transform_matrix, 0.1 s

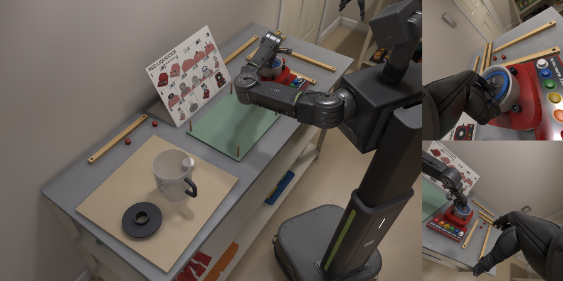R 449 -155 1286, 0 0 -100, 94 35 0, 81, tips 13 -10 103, 18 88 105, 3 90 105, -11 90 102, -24 88 86. L 607 89 996, -7 4 -100, -89 46 8, 0, tips 15 -30 90, 16 -46 92, 5 -38 52, -9 -36 47, -18 -35 43. Base. Camera -588 881 2051, 62 -25 -74, -39 -92 -1
right matrix: -0.347 0.938 0.000 0.449 0.938 0.347 0.002 -0.155 0.001 0.001 -1.000 1.286; gripper: 0.081; thumb: 0.013 -0.010 0.103; index: 0.018 0.088 0.105; middle: 0.003 0.090 0.105; ring: -0.011 0.090 0.102; little: -0.024 0.088 0.086
left matrix: -0.459 -0.885 -0.074 0.607 -0.888 0.458 0.041 0.089 -0.002 0.085 -0.996 0.996; gripper: 0.000; thumb: 0.015 -0.030 0.090; index: 0.016 -0.046 0.092; middle: 0.005 -0.038 0.052; ring: -0.009 -0.036 0.047; little: -0.018 -0.035 0.043
base: 0.000 0.000 0.000

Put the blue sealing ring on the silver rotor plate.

right matrix: -0.347 0.938 0.001 0.449 0.938 0.347 0.001 -0.155 0.000 0.002 -1.000 1.285; index: 0.018 0.089 0.105
left matrix: -0.459 -0.885 -0.071 0.607 -0.888 0.457 0.040 0.089 -0.003 0.081 -0.997 0.994; thumb: 0.016 -0.034 0.088; index: 0.016 -0.041 0.089; ring: -0.009 -0.035 0.047
